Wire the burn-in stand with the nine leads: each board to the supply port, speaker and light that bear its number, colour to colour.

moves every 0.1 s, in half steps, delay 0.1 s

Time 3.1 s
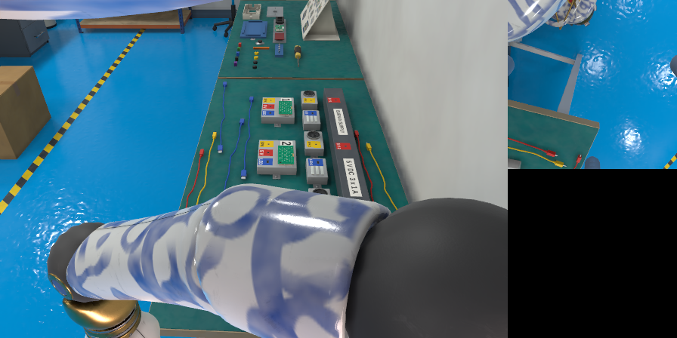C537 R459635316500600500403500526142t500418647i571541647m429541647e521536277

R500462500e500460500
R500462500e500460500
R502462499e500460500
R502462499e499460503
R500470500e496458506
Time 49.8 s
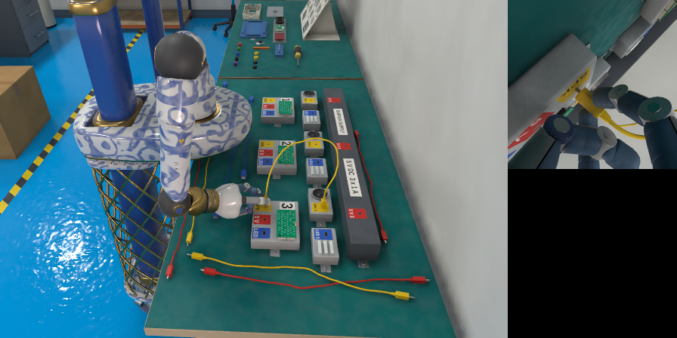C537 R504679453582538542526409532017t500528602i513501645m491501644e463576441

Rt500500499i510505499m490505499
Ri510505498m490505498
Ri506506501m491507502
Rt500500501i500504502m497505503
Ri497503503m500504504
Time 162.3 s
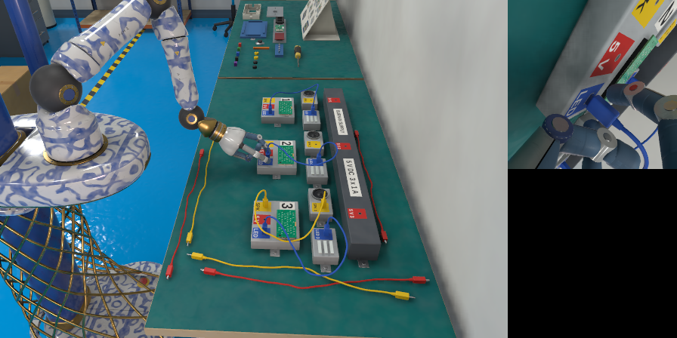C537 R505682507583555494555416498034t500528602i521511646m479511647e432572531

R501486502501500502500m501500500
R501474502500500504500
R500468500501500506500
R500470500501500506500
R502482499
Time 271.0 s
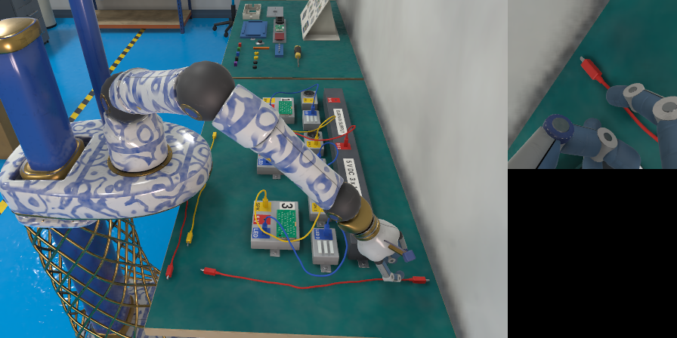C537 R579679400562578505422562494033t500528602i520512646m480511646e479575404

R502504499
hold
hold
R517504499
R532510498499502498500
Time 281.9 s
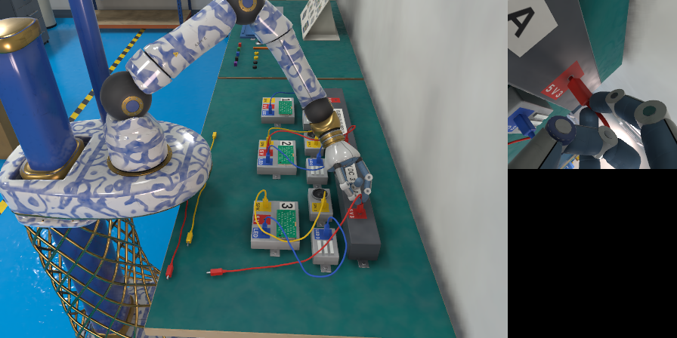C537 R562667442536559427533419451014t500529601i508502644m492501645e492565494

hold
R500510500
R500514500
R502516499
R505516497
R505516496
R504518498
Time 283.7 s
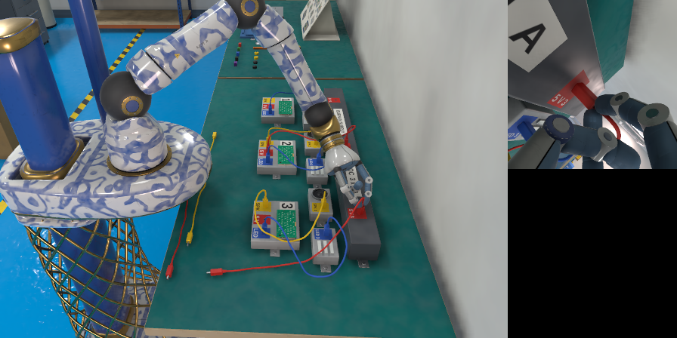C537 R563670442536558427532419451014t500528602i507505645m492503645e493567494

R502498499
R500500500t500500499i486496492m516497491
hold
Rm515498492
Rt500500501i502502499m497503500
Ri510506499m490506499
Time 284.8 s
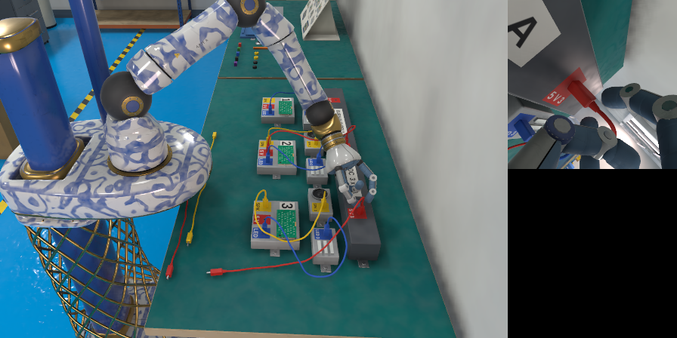C537 R563669442536559427533419451030t500528602i519509643m481508644e493566494

hold
hold
Rm501501500
Rt500500501
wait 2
R496490506
R493474512
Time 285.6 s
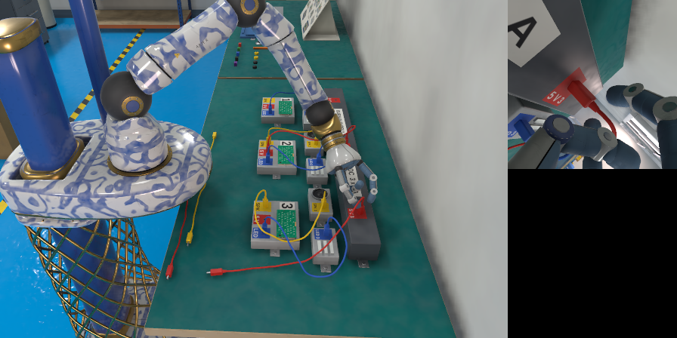C537 R563668442536559427533419451033t500528602i520512646m480512647e493566494

R483448515501500506500
R470424512501498517500
R461404496505496529500
R454398482507494539500
R444404471508492545500
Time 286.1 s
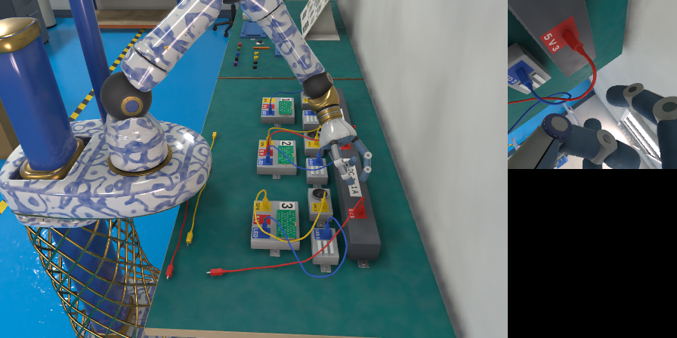C537 R554647443526567430549429450033t500528602i520512646m480512647e482547484

R435416465510490549500
R425434458513490551500
R418452453517488554500
R413470451521486554500
R410484450523484553500
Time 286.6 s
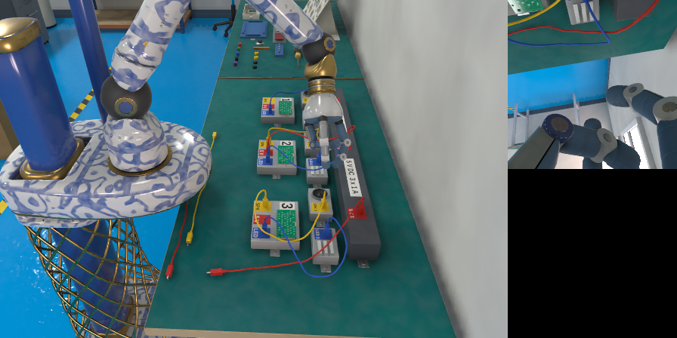C537 R533632432499581442581466452033t500528602i520512646m480512647e468533467

R410496450524482551500
R412508449528482549500
R414522450531482547500
R418538453533482546500
R426556460534482544500
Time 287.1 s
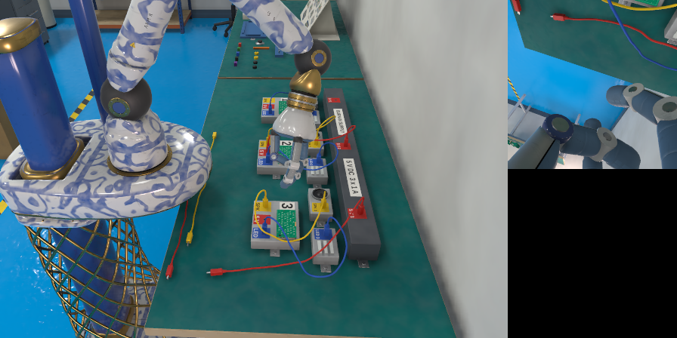C537 R508636418470587461593516466033t500528602i520512646m480512647e465531456

R434572463537482540500
R445586468538484538500
R457596474538484533500e565562432
R463604478538484529500
R464606480535486523500
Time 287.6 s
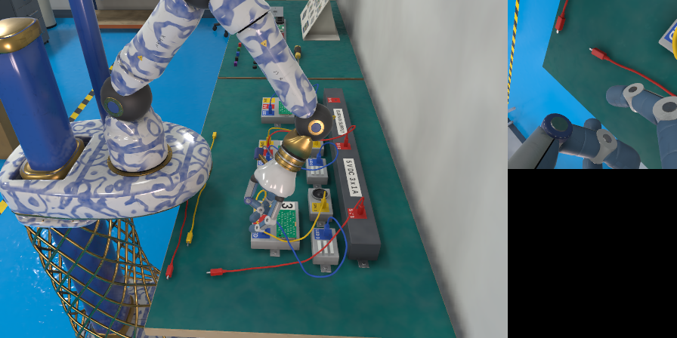C537 R493660411445582484584555494033t500528602i520512646m480512647e481545440

R465600483528490518500
R469586486521492512500
R476560491512496506500
R483536497
R492516502
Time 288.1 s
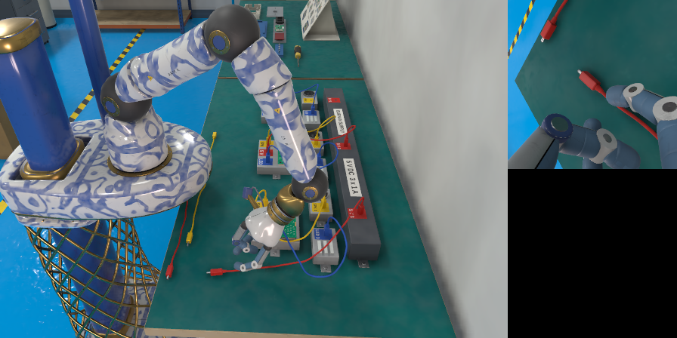C537 R486680408437577494577563508033t500528602i520512646m480512647e490561429

R498504501
hold
hold
R486506498500498500500
R473512495
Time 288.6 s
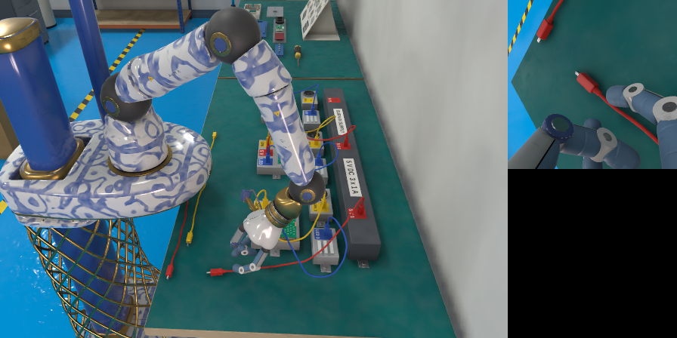C537 R484682408437578493577563508033t500528602i520512646m480512647e490561429

R470514492
R471516494
R476518496
R480520496
R488520497
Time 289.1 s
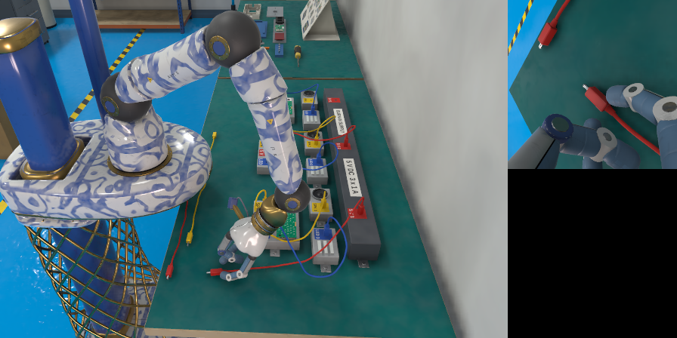C537 R477686406437578493577563509033t500528602i520512646m480512647e490563427

R497520499
R500512500
Rm500503501
Ri500506502m500506502
Ri500509503m500509503
Ri487500501m513500501
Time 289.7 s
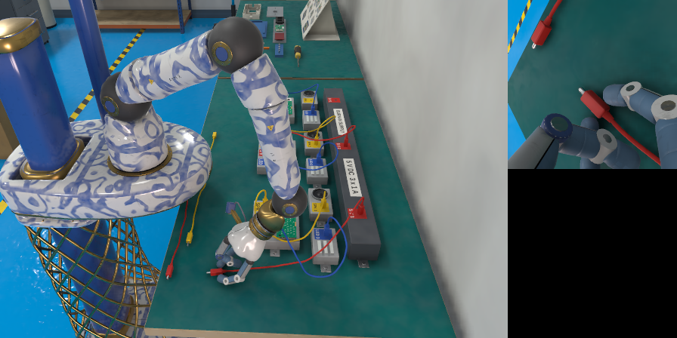C537 R477689406438578493577563509031t500528602i520509646m480508646e491565427

Ri485498498m515498498
Ri483498497m517498497
Ri481496492m519496492
Ri480496490m521496490
hold
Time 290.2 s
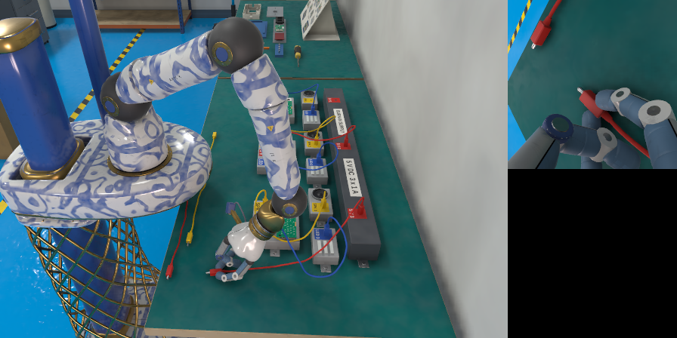C537 R477689406438578493577563509019t500528602i511505646m489505646e491565427

hold
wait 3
Ri484493489m516493489
Ri483492489m516492489
hold
Ri484498491m516498491
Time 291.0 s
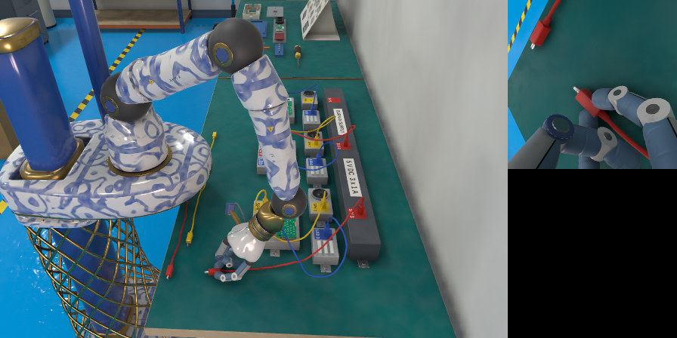C537 R477689406437578493577563509018t500528602i511500645m489500644e491565426

Ri484498492
Rt500500499i484498491m515498491
Ri485497491
hold
hold
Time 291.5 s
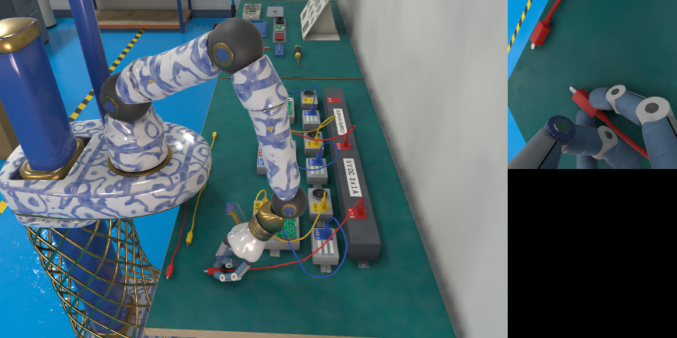C537 R477689406437578493577563509018t500528601i511499644m489499643e491565426

hold
hold
R500488500
R500472500500498500500
R504446503507498497500
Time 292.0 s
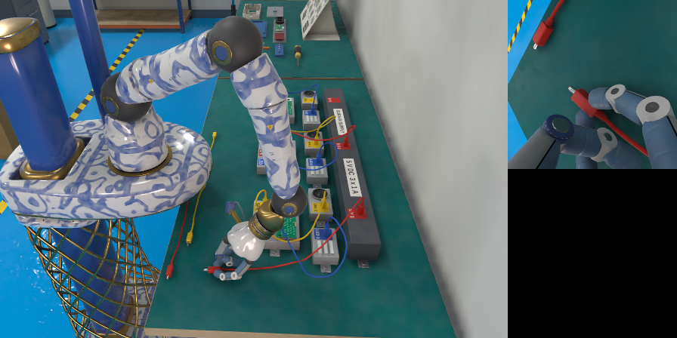C537 R477686406438578493577563509018t500528601i511499643m489499643e490562427

R506426508515496490500
R510418513528494480500
R514418520540490472500
R519426526545488465500
R523436529546486463500
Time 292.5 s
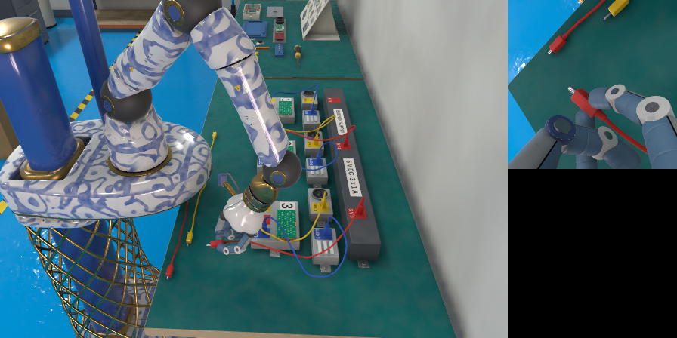C537 R480668410452587509585544528018t500528601i511499643m489499643e474547426

R524448533545486459500
R528456535543486455500
R530462539540484453500
R530468541539484451500
R533472542535486448500
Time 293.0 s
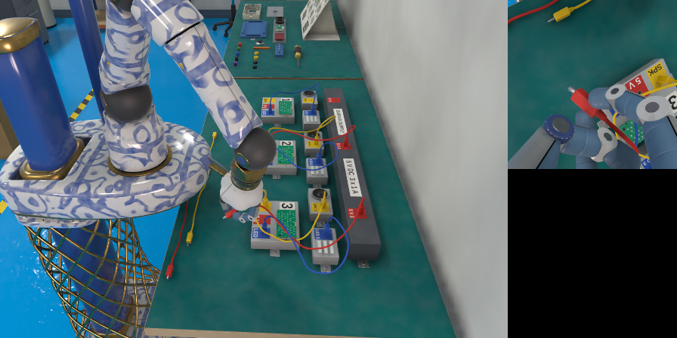C537 R489654422488590541586488550018t500528601i511499643m489499643e450536421

R534474544532488445500
R535476545529488444500
R537482549525488442500e447516459
R540498552523490441500e447532439
R538516553520494440500
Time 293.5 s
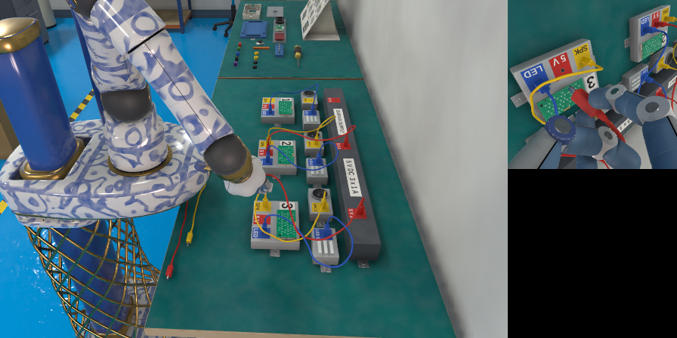C537 R498649434521576561563442551018t500528601i511499643m489499643e439536416

R529550537517496443500
R517578523513498447500
R509590514507500468500
R504586509503500488500
R503566505
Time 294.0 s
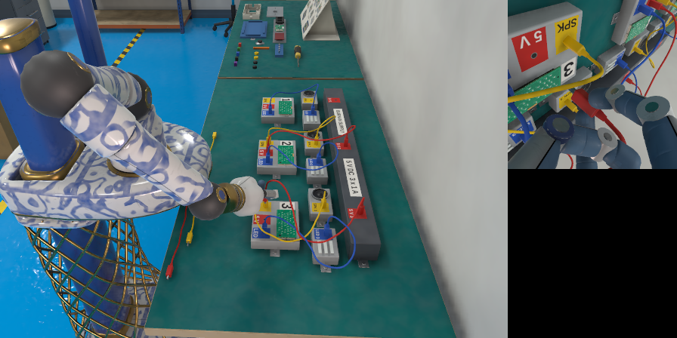C537 R504667442545554571531416544018t500528601i511498643m489499643e428568386

R501540502
R500518500
R500506500
hold
hold
hold
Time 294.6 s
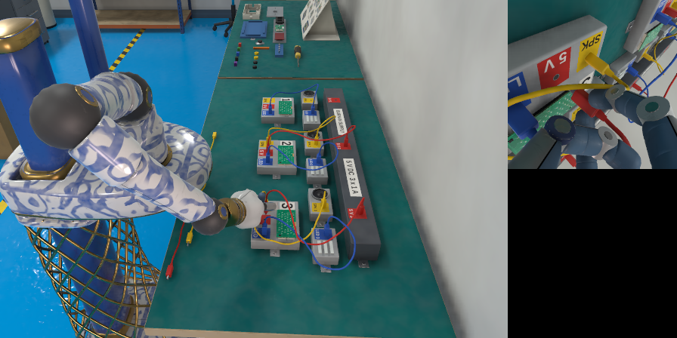C537 R504673442546554571532416544018t500528601i511498643m489499643e429574383

R496508497500500496500
R494516496499500494500
R494516496500500496500
R497512499
R500510500
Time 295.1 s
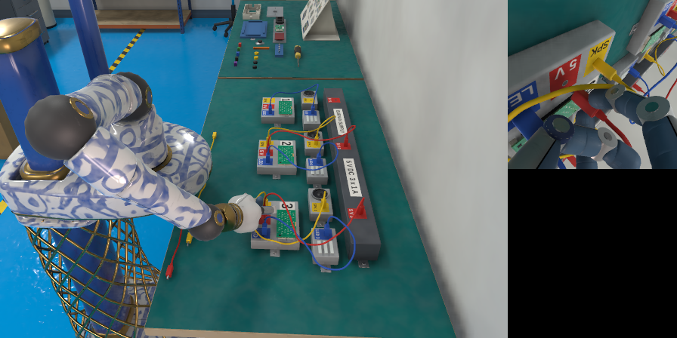C537 R503676442547553571529415544018t500528602i511499643m489499643e427578382

R500512500
R500514500
R500514500
R500510500
hold
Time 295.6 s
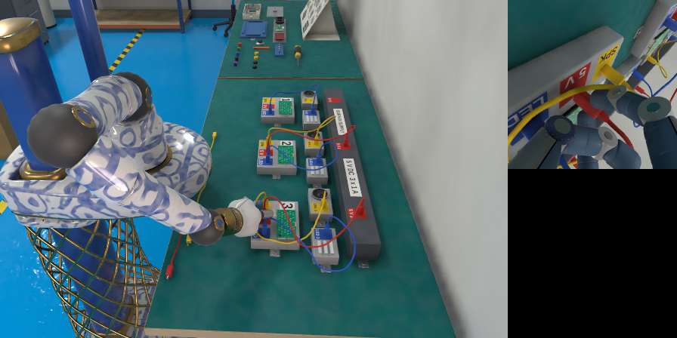C537 R503679441547553571529415544018t500528601i511501644m489501643e427581381

hold
hold
hold
Rt500500501i492498495m507499496
Ri509505499m491505499
Rt500500499
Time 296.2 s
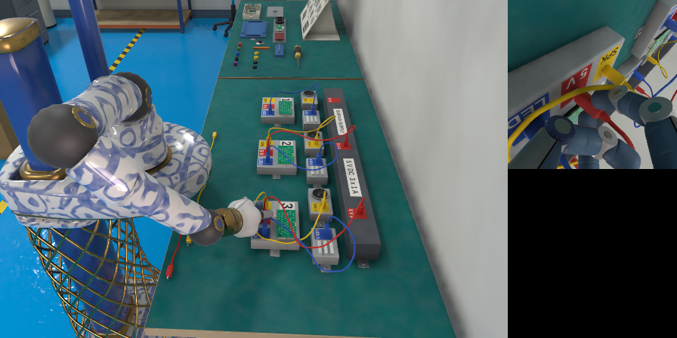C537 R503679441547553571529415544018t500528602i512501643m489502643e427581381

Ri510505498m490505498
R500500500t500500499i511507500m490507500
Ri504505503m496505503
Rt500500501i499504504m500504504
Rt500500502i496502504m503502504
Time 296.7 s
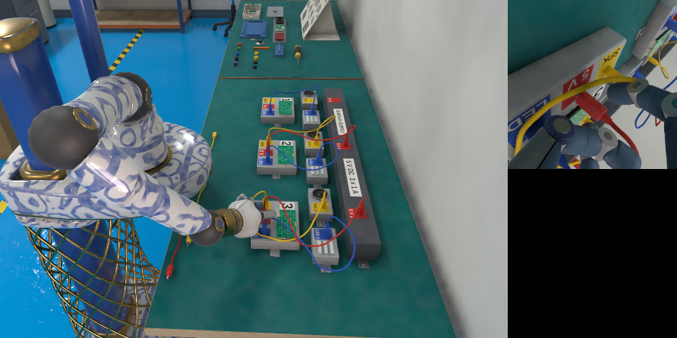C537 R503679441547553571529415544037t500528601i523511644m477511644e428581381

hold
Rm502500501
hold
hold
R499492498496500502500
R498484496494500505500
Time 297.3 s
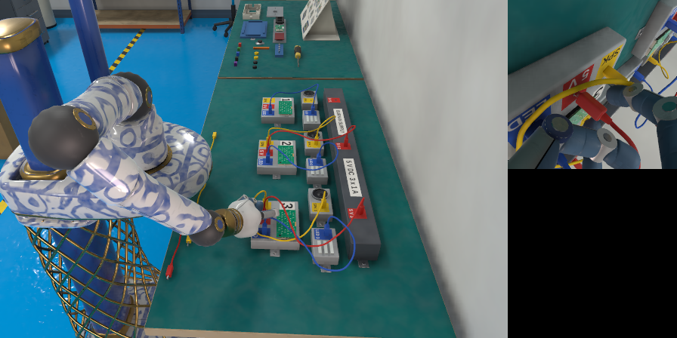C537 R503679441547553570529415545034t500528603i520511647m480511646e428581381

R496482497492500506500
R498484496494500505500
R499488498
R500496500498500501500
hold
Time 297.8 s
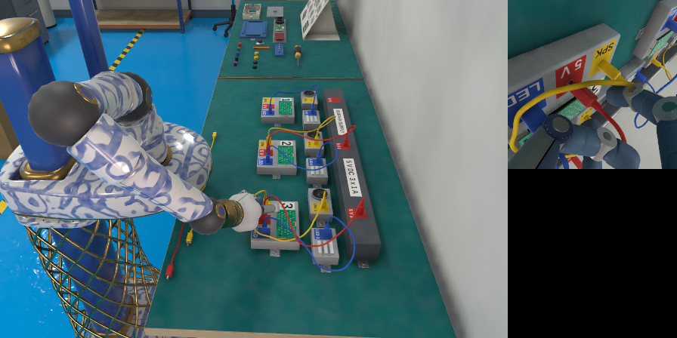C537 R503676440545559567532419549033t500528603i520511647m480511646e429573384

hold
Ri492495500m509495500
Ri485492496m514492497
Ri485491495m515492496
Ri486492494m515492494
Ri484491492m514493493
